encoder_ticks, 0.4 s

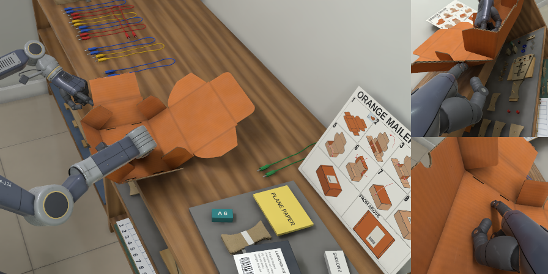R joints 4 54 -49 41 73 -61 -61, 596 29 781, 2 7 -100, 24 97 7, 0, tips 36 77 82, 26 143 97, 5 41 65, -9 37 58, -21 37 55. L joints 68 33 -50 71 78 -76 -77, 506 319 791, 21 -24 -95, -61 72 -32, 0, tips 42 -82 82, 26 -144 96, 6 -40 64, -10 -38 59, -22 -37 55. Torso joints 556. Base. Camera 272 -1129 1925, 33 68 -65, 92 -40 4
2095,2664,1490,2519,2881,1359,1352,0,36,77,82,26,143,97,5,41,65,-9,37,58,-21,37,55,2821,2425,1479,2853,2935,1181,1177,0,42,-82,82,26,-144,96,6,-40,64,-10,-38,59,-22,-37,55,556,0,0,2048

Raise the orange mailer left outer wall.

2085,2665,1487,2496,2879,1360,1345,3,36,74,87,26,143,97,5,42,67,-9,37,59,-20,37,55,2769,2498,1444,2941,2854,1132,1351,0,42,-82,82,28,-145,96,5,-41,64,-10,-38,59,-21,-37,55,555,0,0,2048
